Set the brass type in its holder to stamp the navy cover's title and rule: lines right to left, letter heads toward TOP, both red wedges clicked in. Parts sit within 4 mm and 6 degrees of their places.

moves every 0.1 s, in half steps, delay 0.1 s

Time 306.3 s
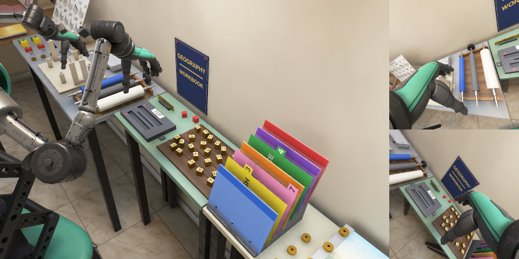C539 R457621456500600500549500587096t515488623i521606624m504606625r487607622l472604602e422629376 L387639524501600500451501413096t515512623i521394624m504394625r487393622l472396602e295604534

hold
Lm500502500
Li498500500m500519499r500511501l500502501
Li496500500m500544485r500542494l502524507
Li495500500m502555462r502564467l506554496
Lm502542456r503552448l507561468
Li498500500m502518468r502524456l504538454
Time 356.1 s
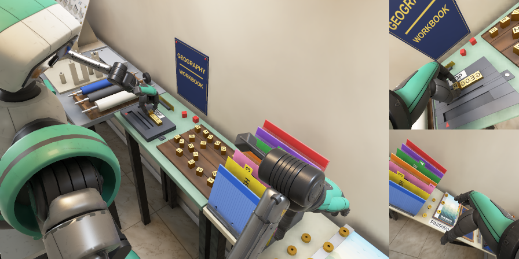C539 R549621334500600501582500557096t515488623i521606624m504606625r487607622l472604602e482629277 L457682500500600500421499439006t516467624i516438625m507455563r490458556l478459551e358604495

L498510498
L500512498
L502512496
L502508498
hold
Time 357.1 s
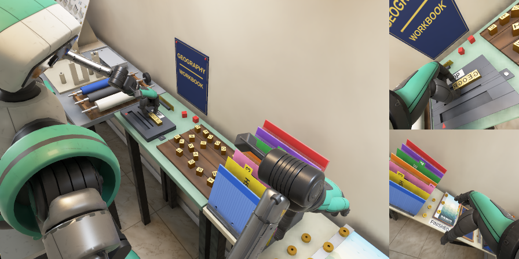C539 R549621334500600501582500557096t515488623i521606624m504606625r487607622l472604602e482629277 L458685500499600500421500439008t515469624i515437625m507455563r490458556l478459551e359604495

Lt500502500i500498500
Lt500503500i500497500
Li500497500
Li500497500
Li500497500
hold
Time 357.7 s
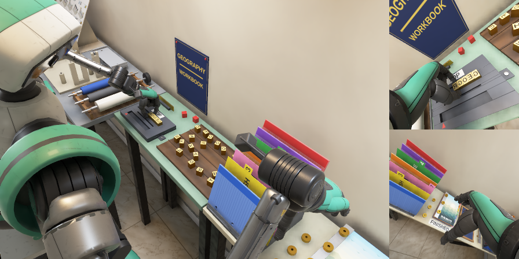C539 R549621334500600501582500557096t515488623i521606624m504606625r487607622l472604602e482629277 L457686500499600500421499439013t515472624i516433625m507455563r490458556l478459551e359604495

L500496500
L500486500
L504474496500498500500t500499500m499501511r500502510l501502508
L511464487500494500500t500495499i500503500r500502509
L524464470500486500500t500499500i499500500r500501508
L539468453500476500500t500499500e561488516
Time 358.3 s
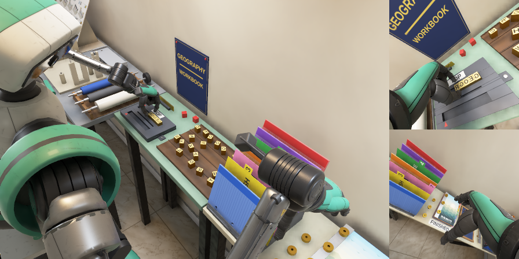C539 R549621334500600501582500557096t515488623i521606624m504606625r487607622l472604602e482629277 L458682499499600500422499438013t515472624i516432625m506457569r490460561l479460555e359604495

L553480432500466500500t500495499i500505499m500500499r500500499l500500499e600486521
L566490415502458500500t500501500i500500501m500500501r500500501l500501500e638490518
L573500403502452500500t500496499i501505499m500500499r500500499e665502506
L577500398500450500500t500504501i500500501m500500501r500500501l500500501e672508488
L577500398500450500500i500501500e672516466
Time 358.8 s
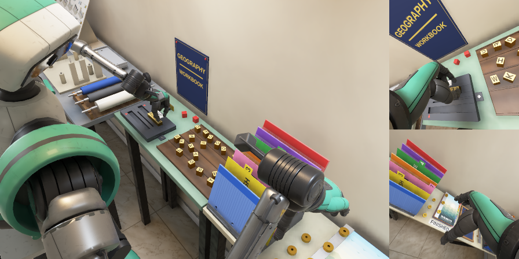C539 R549621334500600500582500557096t515488623i521606624m504606625r487607622l472604602e482629277 L472677481500600500444500417008t515468624i515434625m506457574r490460566l479461559e386602499

L577498396500450500500e665522446
L577498396502450500500e653528429
L577500396502450500500e638532414
L571504405500454500500e618532407
L560512418500460500500
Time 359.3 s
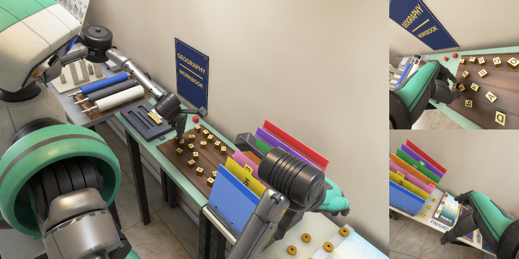C539 R549621334500600500582500557096t515488623i521606624m504606625r487607622l472604602e482629277 L489677458500600500481500402010t515471625i516435625m506457574r490460566l479461560e425608485

L546516437500470500500
L529516458500480500500
L517512479500490498500
hold
hold
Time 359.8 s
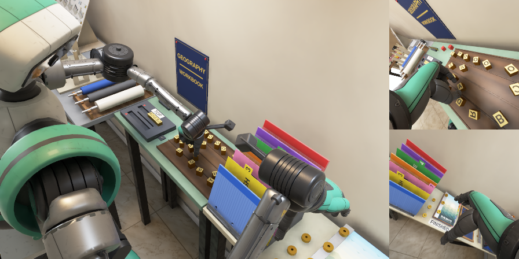C539 R549621334500600501582500557096t515488623i521606624m504606625r487607622l472604602e482629277 L501680441499600500510500400010t515471625i516435625m506457574r490460566l479461560e441614468

L500498500500500500500
hold
hold
L498506504
L499512508
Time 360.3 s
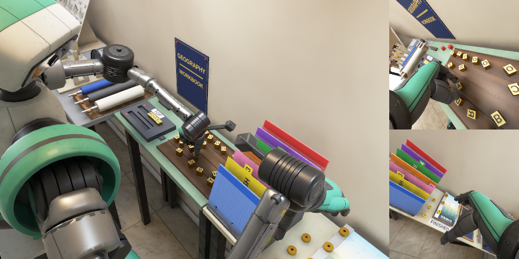C539 R549621334500600501582500557096t515488623i521606624m504606625r487607622l472604602e482629277 L502681441500600500510500401010t515471625i516435625m506457574r490460566l479461560e441614468

L499518508
L500518504
L500518500
L500514498t500496500i500503500
L500508500t500494500i500505500
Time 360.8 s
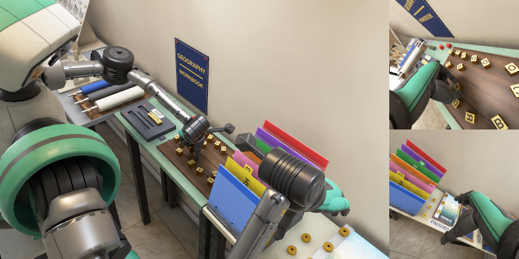C539 R549621334500600501582500557096t515488623i521606624m504606625r487607622l472604602e482629277 L502685442500600500510500401010t515471625i516435625m506457574r490460566l479461560e440616468

hold
L500500500t500497499i500503499
Lt501492497i501507497m500500499r500500499l500500499
Lt501487496i502513496m500500497r500500497l501500497
Lt501485495i502514495
L500490500m500500497r500500497l501499497
L498480500i502513496m500500497r500500497l501500497
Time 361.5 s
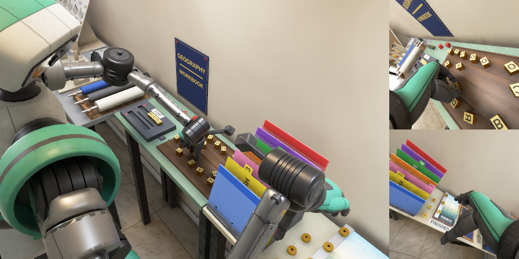C539 R549621334500600501582500557096t515488623i521606624m504606625r487607622l472604602e482629277 L502686442500600500510500401006t515468624i516438625m506457572r490460564l479461557e440617468

L496464504500502500500m500500497l500500498e499476510
L491456513500504500500m500500497r500500497l500500498
L478454530500512500500e475460540
L463460549500522500500t501487496m500500497r500499497l500499498e456446559
L445472574500534500500e427442579
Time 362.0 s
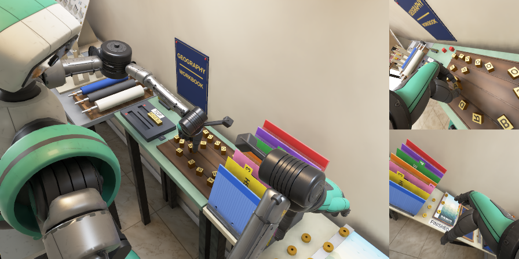C539 R549621334500600501582500557096t515488623i521606624m504606625r487607622l472604602e482629277 L500678445500600500506500400005t515467624i516437625m506457567r490460560l479460554e438611472

L430486591500544502500m500500497r500499498l500499498e398454589
L419494604500550502500e366468592
L415498608500550502500e345482581
L415500608498550502500m500499499r499499499l500499499e328486566
L415500606500552500500e317490545
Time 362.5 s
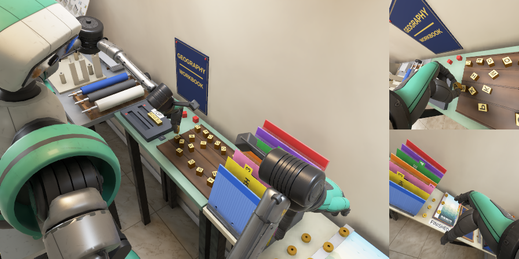C539 R549621334500600501582500557096t515488623i521606624m504606625r487607622l472604602e482629277 L485674465500600501473500404005t515467624i516437625m506456564r490459557l478459552e411601493

L415498608500552500500e311494521
L415498606500550500500m500499499r500498499
L421506600500546500500
L430516587500542500500
L449524568500532500500
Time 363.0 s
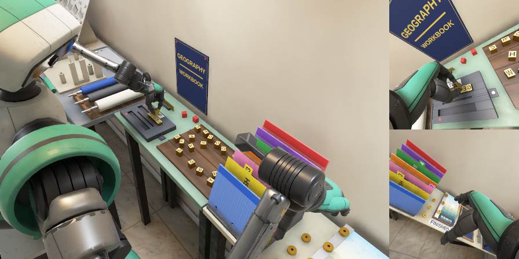C539 R549621334500600501582500557096t515488623i521606624m504606625r487607622l472604602e482629277 L462674494500600501432500427006t515467624i516437625m506455563r490457556l478458551e366601497

L465532547500522500500
L482532525500512500500
L491524511
L498512502
hold
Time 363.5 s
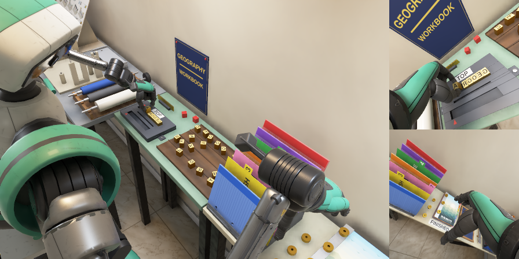C539 R549621334500600501582500557096t515488623i521606624m504606625r487607622l472604602e482629277 L454681505500600501420500440006t515467624i516437625m506455563r490457556l478458551e354604493

hold
hold
L504498496502500500500
L505500492502498498500
L504502494
L502504498500498500500
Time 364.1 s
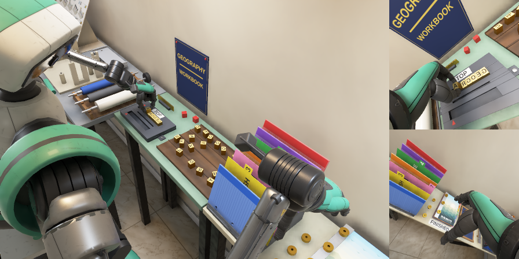C539 R549621334500600501582500557096t515488623i521606624m504606625r487607622l472604602e482629277 L454682504500600501420501440006t515467624i516437625m506455563r490457556l478458551e355604493

L500508500
L500510498
L500512498
L502512496
hold
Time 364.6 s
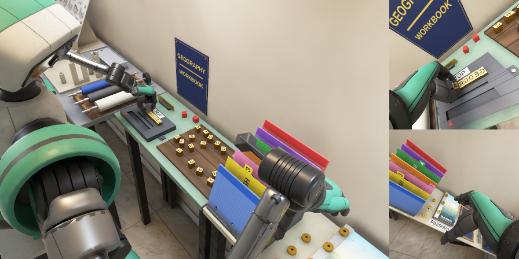C539 R549621334500600501582500557096t515488623i521606624m504606625r487607622l472604602e482629277 L455684503500600501421501439006t515467624i516437625m506455563r490457556l478458551e356604494

hold
hold
L500500500t501493498i501507498
Lt500501500i500501500
Li500499500
Lt500501500i500498500
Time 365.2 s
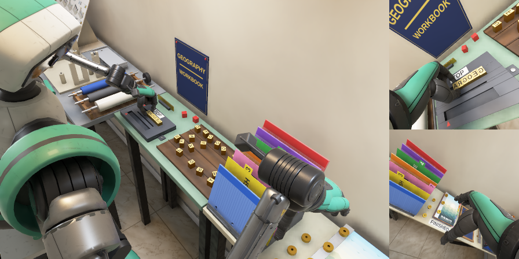C539 R549621334500600501582500557096t515488623i521606624m504606625r487607622l472604602e482629277 L455685503500600501421501439007t515468624i515437625m506455563r490457556l478458551e356604494

Lt500501500i500498500
Lt500502500i500497500
Lt500503500
Lt500503500i500499500m500501503r500501502l500501501
Lm500501506r500504504l501503503
Lr500501505l500501504
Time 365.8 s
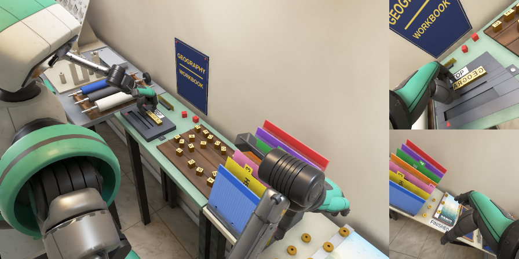C539 R549621334500600501582500557096t515488623i521606624m504606625r487607622l472604602e482629277 L455685503500600501421501439013t515472624i515433625m506455563r490457556l478458551e356604494

L500494500r500501503l500501503
L500486500m500502504r500499505l500499504
L504476494500504500500t501497500i500503500m500501506r500501505l501501505
L509466485500512500500t501493498i501507498m500500504r500501503l501501503
L520464467500526500500t501498499i500503499m500499503r500501502l501501502
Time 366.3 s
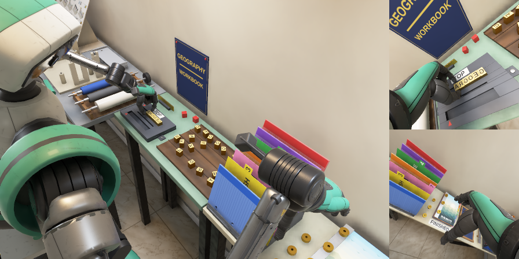C539 R549621334500600501582500557096t515488623i521606624m504606625r487607622l472604602e482629277 L455683503500600501420501440012t515472624i515433626m507458571r490459564l478460557e356604494

L532470444500542500500t500502500i499499500r500500501
L547482421498558500500e531488512
L557492402498572500500e553482518
L565498393498580500500
L564502387498582500500
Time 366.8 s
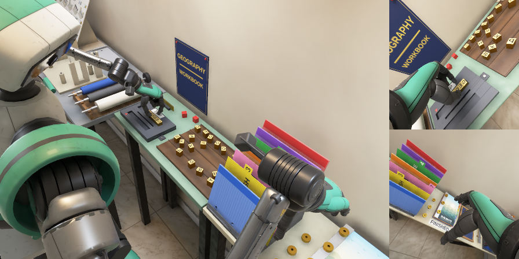C539 R548621334500600501582500557096t515488623i521606624m504606625r487607622l472604602e482629277 L464677487500600501403501476011t515471624i515435625m507457574r490460566l479461559e361602496

L566500387498584500500
L564500387498584500500
L561504395498578500500e614488500
L552510410498566500500
L541516431498550500500
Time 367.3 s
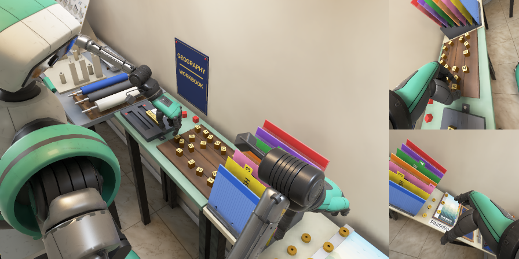C539 R549621334500600500582500557096t515488623i521606624m504606625r487607622l472604602e482629277 L480677459500600501411499545011t515472624i515435625m507457574r490460566l479461559e387598499

L527516452498534500500
L514512473498520498500
hold
hold
hold
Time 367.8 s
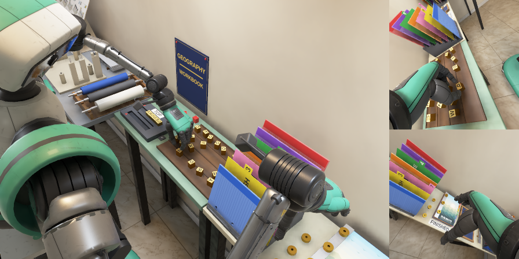C539 R549621334500600501582500557096t515488623i521606624m504606625r487607622l472604602e482629277 L487681448500600500427500568011t515472624i515435625m507457574r490460566l479461559e399601497

hold
L504506496
L506512494500498500500
L504518496
L500518498
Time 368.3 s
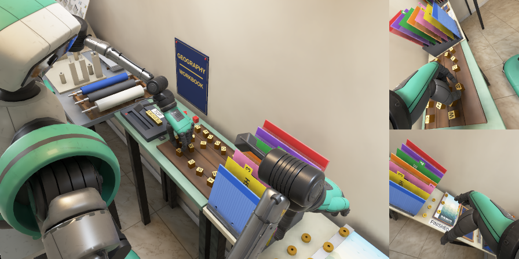C539 R549621334500600501582500557096t515488623i521606624m504606625r487607622l472604602e482629277 L487682447500600500426500568011t515472624i515435625m507457574r490460566l479461559e400602497

L500518500
L500516500t500498500i500502500
Lt500496500i501504500
hold
Lt500497500i501505500
